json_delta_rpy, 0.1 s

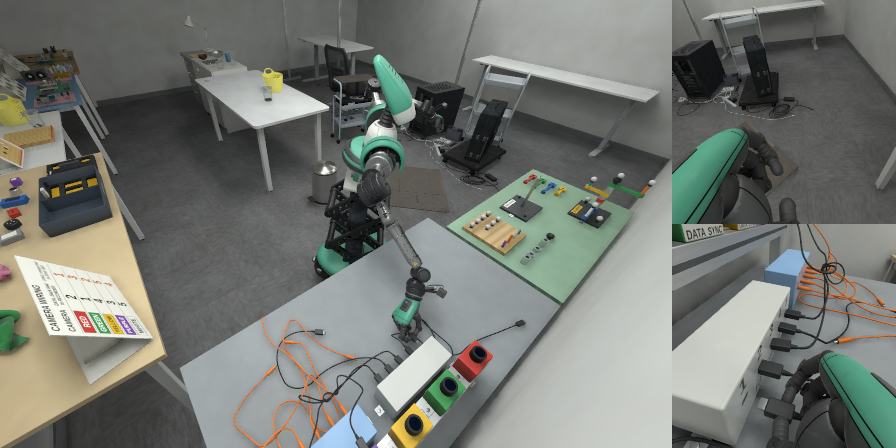R 209 -843 820, 33 -37 -87, -74 -67 0, 6, tips 18 32 106, 19 60 108, 7 45 63, -10 43 56, -22 42 51. L 440 470 990, 44 -20 -88, -42 -91 0, 14, tips 17 -27 107, 17 -68 108, 6 -43 74, -10 -40 66, -21 -39 59. Base. Camera -11 -1320 1748, -8 73 -68, 99 14 2

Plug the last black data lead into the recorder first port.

{"right": {"position": {"x": 2.9, "y": -3.0, "z": -0.4}, "rotation": {"roll": 0.1, "pitch": 0.0, "yaw": 0.3}, "grip": 0.00}}
